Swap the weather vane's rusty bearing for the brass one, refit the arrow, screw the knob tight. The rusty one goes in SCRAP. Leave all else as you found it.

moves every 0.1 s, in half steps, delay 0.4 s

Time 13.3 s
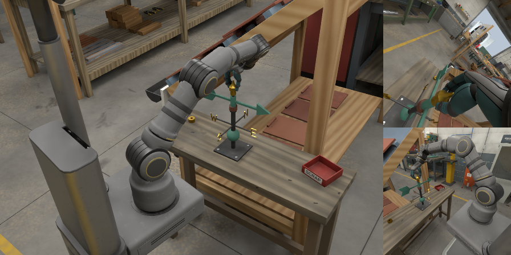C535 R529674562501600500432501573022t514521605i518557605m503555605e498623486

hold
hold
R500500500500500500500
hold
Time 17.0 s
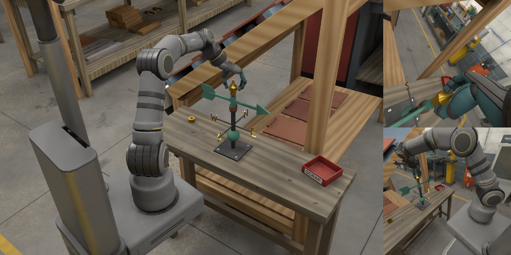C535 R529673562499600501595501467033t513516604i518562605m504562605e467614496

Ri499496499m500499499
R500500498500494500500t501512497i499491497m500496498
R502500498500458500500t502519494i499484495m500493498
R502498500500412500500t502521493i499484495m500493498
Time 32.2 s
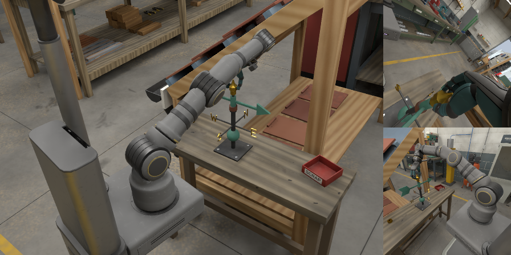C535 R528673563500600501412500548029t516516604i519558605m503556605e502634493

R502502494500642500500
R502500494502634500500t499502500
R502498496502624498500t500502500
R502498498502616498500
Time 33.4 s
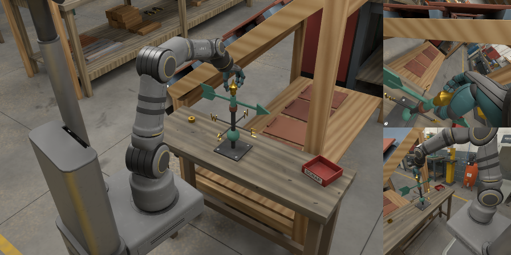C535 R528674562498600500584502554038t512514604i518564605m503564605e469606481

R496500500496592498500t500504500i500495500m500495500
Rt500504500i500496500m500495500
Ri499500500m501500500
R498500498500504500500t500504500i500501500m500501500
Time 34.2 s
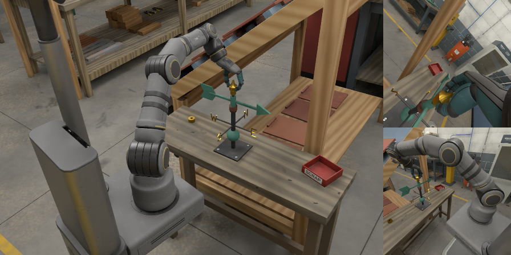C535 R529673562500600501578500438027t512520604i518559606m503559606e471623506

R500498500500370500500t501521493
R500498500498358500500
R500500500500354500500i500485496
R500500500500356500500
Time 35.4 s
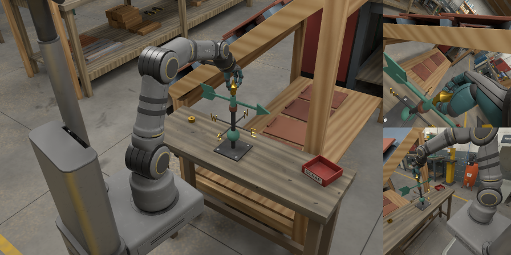C535 R528673562499600499561501579023t513522604i518557605m503557605e472605477

R500498506502354502500
R500500504502368502500t499524493i499489497m501496499
R500500504502384500500
R500500504500400500500
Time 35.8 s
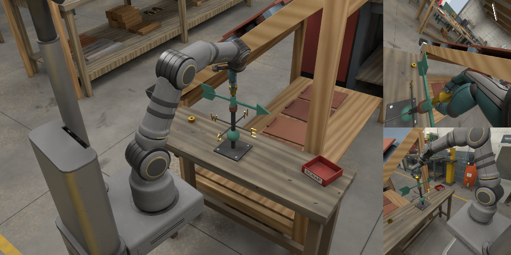C535 R528673562501600499495501600023t513520604i518555605m503556605e485610477

R498500504498432500500
R498502504498464500500t496524492i499488496
hold
hold
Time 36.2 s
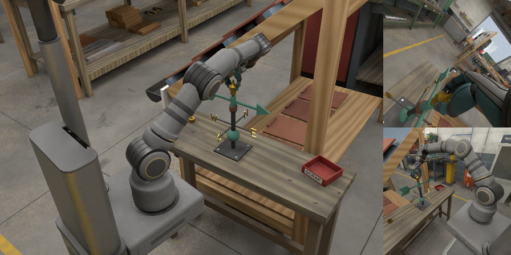C535 R528673562500600500431500573023t515519605i518555605m504555605e500625486

hold
R500500502500500500500
Rt495523492
hold
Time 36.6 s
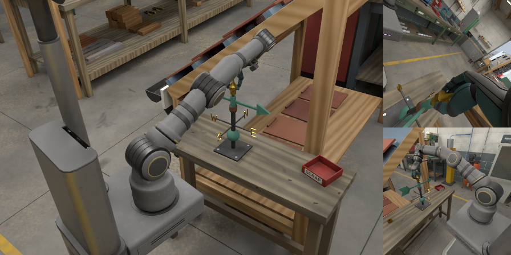C535 R528673562500600501410499543023t516520605i518556605m504555605e503636495

hold
R498500506t496520493i499489496
R498500508t498508498i500495499m500498499
R498500508496502498500t500499500i500501500m500501500
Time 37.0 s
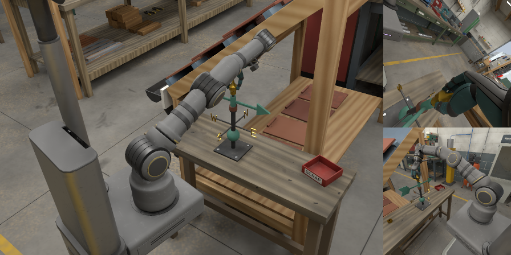C535 R528673562500600501410499543023t515520605i518556605m504556605e503636494

R498500508496508498500t500499500
R498502506496536500500t499499500i499502500m500502500
R498502502498566500500t498500500i500502500m500503500
R500502498498594500500t498499499i500505500m500505500
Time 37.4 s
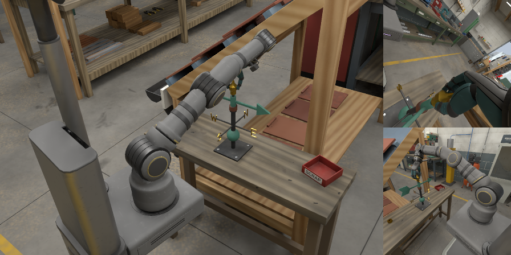C535 R528673562500600502410499543024t514520604i519557605m504556605e503636494

R500500496500616500500t498497499i500506500m500506500
R500502496500632500500t499498499m500505500
R500500496500642500500t499499500
R502500494500642500500t499501500
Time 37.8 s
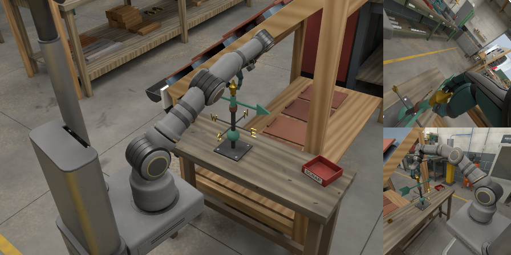C535 R528673563500600501418500557031t515515605i518559606m504558605e502630490

R504500496502634500500t500502500
R504498496502624500500
R502498498502616500500
R500496500500612498500
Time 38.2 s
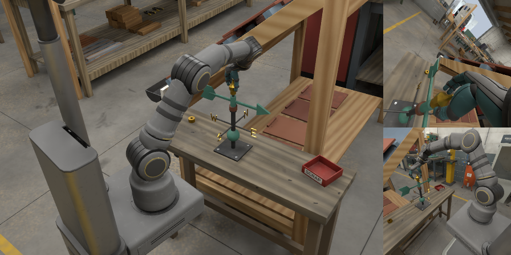C535 R528673563500600500475501597040t513512604i518564606m504564605e489613478

R500498500500614498500
R502498500500624498500
R504496500500634496500
R506496500498642496500
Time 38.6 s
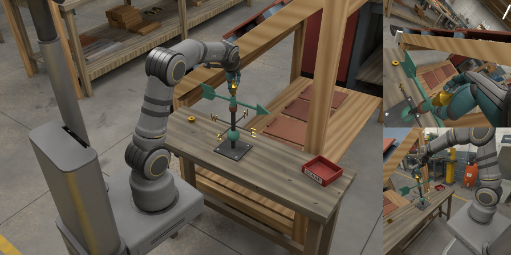C535 R528674562499600500548501588038t513514604i518565606m504565605e475606477

R504496500496646496500t500503500i500496500m500497500
R502496500496646496500t500504501i500494500m500495500
R498498500496636498500t500504500i500494500
R496500500496592498500t500504500i500494500m500495500
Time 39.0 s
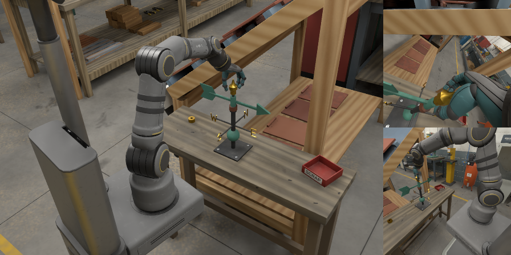C535 R528674562497600501593502536038t513514604i518565606m504565605e468607483

R496502498498548498500t500505500i499499500m500495500
Rm499500500
R498500498t500504500i499499499
Rt500504499i500493499m500497499
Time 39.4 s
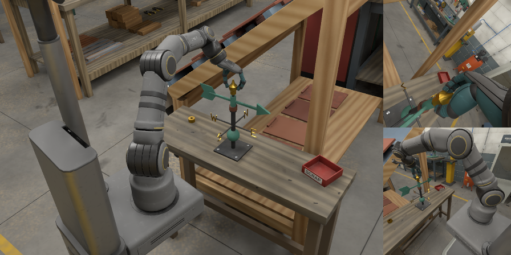C535 R529673562499600501589501455031t513517605i518560606m504561605e469618501

R500500498498488502500t500512497i499487497m500493498
R500500498500448500500t501519494i499482495m501490497
R500498500500404500500t501521493i499482495
R500498500500370500500t501522493
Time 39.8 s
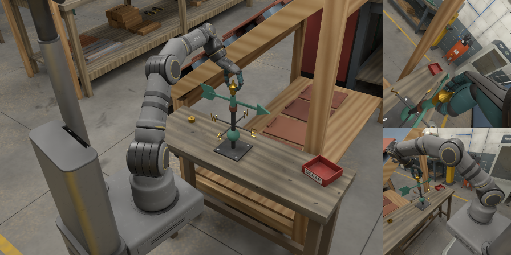C535 R528673562501600501578500437027t513521605i518561606m503560606e471623506

R500498500500356500500
R500500500500352500500
R500500500500356500500t502522492
R500500502500366498500
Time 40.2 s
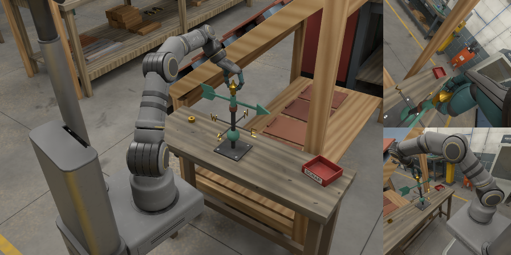C535 R529673562500600501590500456023t513522604i518557605m503557605e469618501

R500498502502378498500
R502498502502384498500
R502498502502386500500
R502500504502382500500
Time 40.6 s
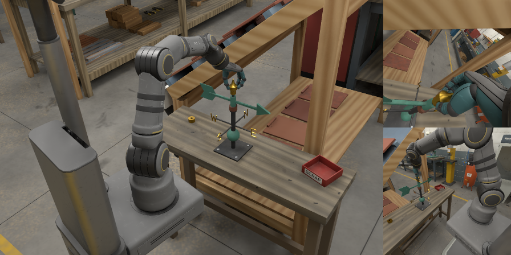C535 R528673562499600500593501538023t513522604i518557606m504557605e468607483

R502500504502374500500
R500498506502364500500
R500498506502356500500
R500498504502356500500
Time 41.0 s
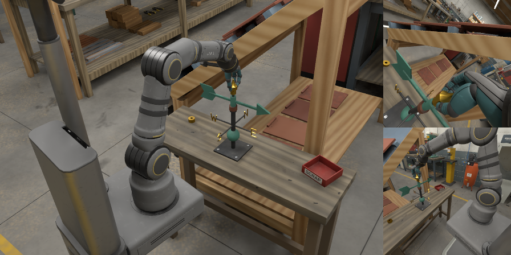C535 R528673562500600499547501588023t512521604i518556606m504557605e474606477

R500498504502368500500i499488496m500496499
R500500502500384502500
R498500502500400502500
R498498500498432500500
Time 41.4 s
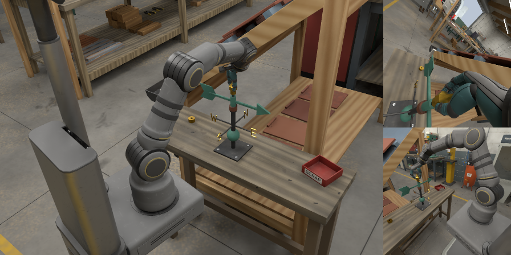C535 R528673562500600499474501596023t513519604i518554605m504555604e489613478

R498496500498464500500
R498494500
Rt500525492m500495498
hold
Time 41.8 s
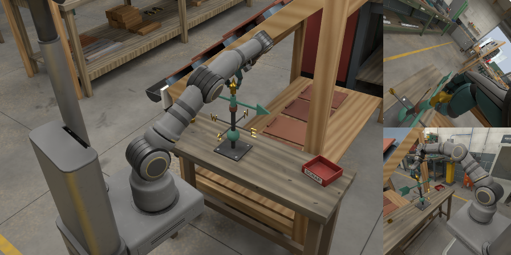C535 R528672562500600501417500556023t514519604i518555605m504556605e502630490

hold
hold
R494480502500504500500
R488462503500508500500
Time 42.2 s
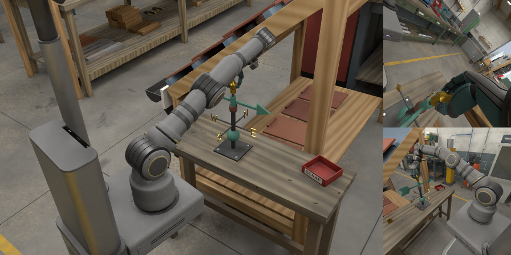C535 R528672562500600501409499542023t513520604i518556606m504556605e503638496

R474462504500524500500
R460476506498538500500
R448490505498554500500t502522493i499485495m500492497
R439498506498562500500
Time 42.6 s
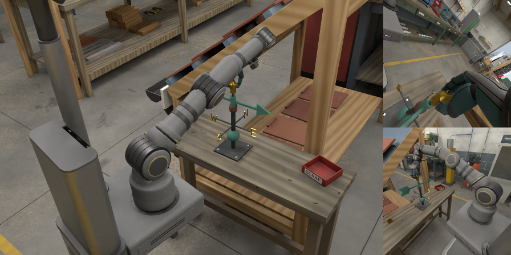C535 R528671562500600501410499543023t513521604i518556606m503557605e503638496

R434504506500568500500
R434508506500570500500
R432508506500572500500
R433508508500572500500
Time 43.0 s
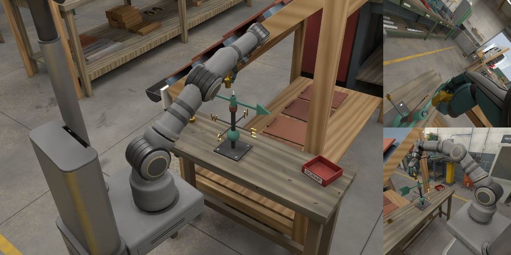C535 R522667564500600501419499558023t512521604i518556606m503557605e499625489

R435510508500570500500
R437514508500570500500
R441520508500570500500
R443524509500570500500
